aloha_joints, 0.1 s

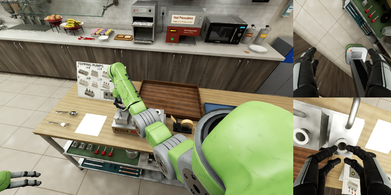R joints 4 34 32 46 123 144 57, 640 -240 182, 0 0 -100, 47 88 0, 20, tips 19 -19 147, 18 18 147, -18 12 144, -18 -11 144. L joints 17 -19 84 50 67 -156 140, 469 318 189, 0 0 -100, 0 -100 0, 126, tips 18 74 147, 18 -74 147, -18 -74 147, -18 74 147. Torso joints 831. Base. Head -35 45. Camera 101 -46 801, 58 -41 -71, -57 -82 0
[0.301, -0.329, 1.471, 0.880, 1.165, -2.720, 2.435, 1.00, 0.018, 0.074, 0.147, 0.018, -0.074, 0.147, -0.018, -0.074, 0.147, -0.018, 0.074, 0.147, 0.076, 0.587, 0.550, 0.800, 2.146, 2.514, 0.989, 0.16, 0.019, -0.019, 0.147, 0.018, 0.018, 0.147, -0.018, 0.012, 0.144, -0.018, -0.011, 0.144, 0.831, 0.000, 0.000, 0.000, -0.611, 0.785]

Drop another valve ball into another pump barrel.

[0.301, -0.329, 1.471, 0.881, 1.165, -2.721, 2.435, 1.00, 0.018, 0.074, 0.147, 0.018, -0.074, 0.147, -0.018, -0.074, 0.147, -0.018, 0.074, 0.147, 0.076, 0.587, 0.551, 0.800, 2.146, 2.514, 0.989, 0.18, 0.019, -0.019, 0.147, 0.018, 0.019, 0.147, -0.018, 0.018, 0.147, -0.018, -0.018, 0.146, 0.831, 0.000, 0.000, 0.000, -0.611, 0.785]
